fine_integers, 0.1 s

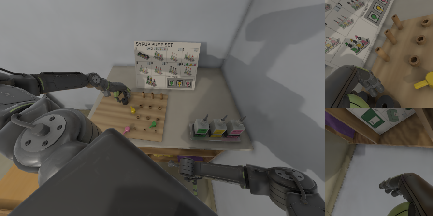R 241 -76 686, -35 -56 -75, 91 -4 -40, 96, tips 15 -12 123, 21 106 124, 4 106 125, -13 107 122, -28 104 102. L 328 543 850, 0 -1 -100, -98 19 -1, 44, tips 15 -18 125, 24 -77 125, 6 -77 125, -10 -40 66, -22 -39 59. Base. Head 37 53. Camera 80 48 1418, 48 36 -80, 61 -79 0
24059,-7616,68648,19063,20880,-10559,9600,1495,-1208,12305,2111,10568,12423,395,10635,12531,-1254,10672,12161,-2815,10438,10221,32826,54316,84996,19946,-24206,203,4424,1495,-1761,12461,2358,-7689,12541,613,-7680,12539,-955,-4038,6593,-2157,-3903,5931,0,0,0,6527,9287

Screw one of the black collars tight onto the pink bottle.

24063,-7609,68648,19063,20889,-10558,9600,1492,-1200,12307,2112,10562,12425,393,10631,12533,-1256,10666,12164,-2816,10434,10224,32812,54243,83722,19960,-24204,213,3650,1495,-2261,12461,2358,-7189,12541,613,-7180,12539,-956,-4039,6606,-2135,-3905,5891,17,6,0,6523,9286
